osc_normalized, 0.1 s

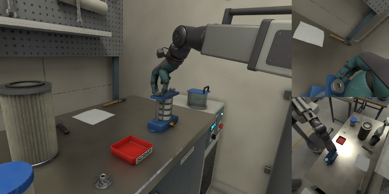R 725 -184 164, -1 2 -100, 95 -32 -1, 34, tips 15 24 121, 24 72 123, 6 72 123, -8 28 68, -17 30 59. Base. Camera 330 341 319, 64 -72 -26, -74 -67 4

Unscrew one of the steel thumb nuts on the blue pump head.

[0.001, -0.002, 0.000, -0.003, 0.008, -0.327, 0.22, 0.000, 0.000, 0.000, 0.004, -0.009, 0.000, 0.000, 0.000, 0.000, -0.003, -0.001, 0.011, 0.000, 0.000, 0.000, 0.000, 0.000, 0.000]
